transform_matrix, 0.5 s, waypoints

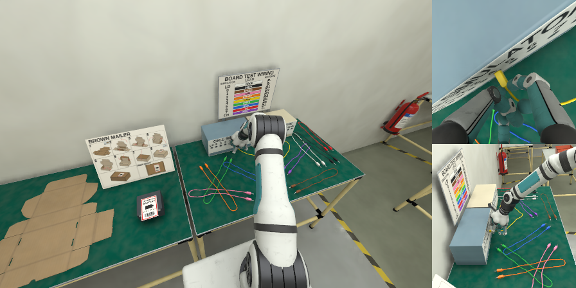R 781 -240 937, 49 1 -87, -87 1 -49, 39, tips 0 28 100, 10 7 141, 16 22 109, -16 22 108, -10 6 140. Base. Camera 20 158 1732, 69 -24 -68, -32 -95 0
matrix: 0.000 -0.871 0.491 0.781 -1.000 0.005 0.010 -0.240 -0.011 -0.491 -0.871 0.937; gripper: 0.039; thumb: 0.000 0.028 0.100; index: 0.010 0.007 0.141; middle: 0.016 0.022 0.109; ring: -0.016 0.022 0.108; little: -0.010 0.006 0.140
base: 0.000 0.000 0.000

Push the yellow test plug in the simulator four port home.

matrix: 0.000 -0.867 0.499 0.785 -1.000 0.004 0.007 -0.240 -0.008 -0.499 -0.866 0.936; thumb: 0.000 0.029 0.100; index: -0.001 -0.001 0.137; little: 0.002 -0.001 0.135
